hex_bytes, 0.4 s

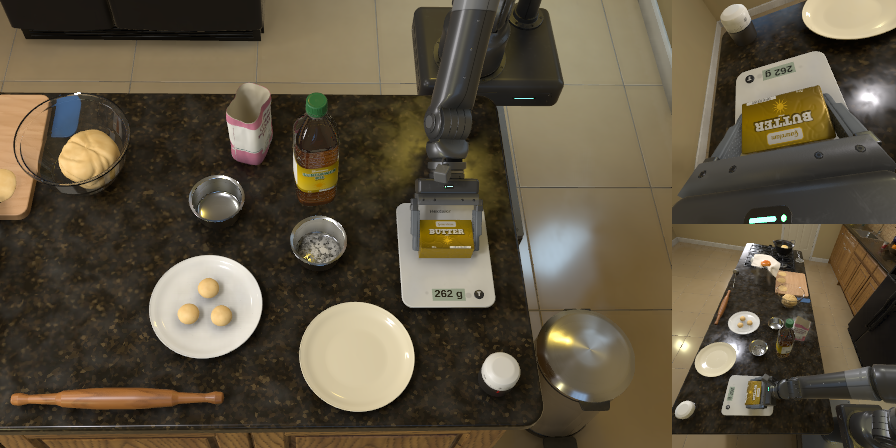R 244 1259 692, 1 57 -82, -100 0 -1, 99. Camera 2213, 3 86 50, 100 -3 0

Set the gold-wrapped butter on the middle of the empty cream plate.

8D68097768008008001E4
